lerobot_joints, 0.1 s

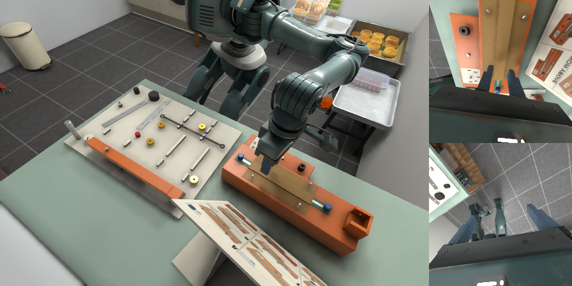R joints 147 49 -116 110 -50 97 -125, 357 -214 268, 0 0 -100, 0 -100 0, 110. L joints 82 92 -70 86 -91 101 -88, 351 592 108, 2 1 -100, 99 13 2, 32. Torso joints 253. Base. Camera 649 726 561, -41 -46 -79, -77 64 2
{"right_j1.pos": 147.0, "right_j2.pos": 48.5, "right_j3.pos": -115.6, "right_j4.pos": 110.0, "right_j5.pos": -50.2, "right_j6.pos": 97.0, "right_j7.pos": -124.6, "right_grip.pos": 100, "left_j1.pos": 81.5, "left_j2.pos": 92.2, "left_j3.pos": -69.5, "left_j4.pos": 86.2, "left_j5.pos": -90.8, "left_j6.pos": 101.0, "left_j7.pos": -88.4, "left_grip.pos": 29, "t1.pos": 252.8, "forward.pos": 0.0, "left.pos": 0.0, "turn_left.pos": 0.0}

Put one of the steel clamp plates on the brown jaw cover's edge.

{"right_j1.pos": 147.0, "right_j2.pos": 48.5, "right_j3.pos": -115.6, "right_j4.pos": 110.0, "right_j5.pos": -50.2, "right_j6.pos": 97.0, "right_j7.pos": -124.6, "right_grip.pos": 100, "left_j1.pos": 81.8, "left_j2.pos": 90.6, "left_j3.pos": -67.6, "left_j4.pos": 93.2, "left_j5.pos": -89.5, "left_j6.pos": 103.2, "left_j7.pos": -87.7, "left_grip.pos": 29, "t1.pos": 252.8, "forward.pos": 0.2, "left.pos": -0.1, "turn_left.pos": 0.0}
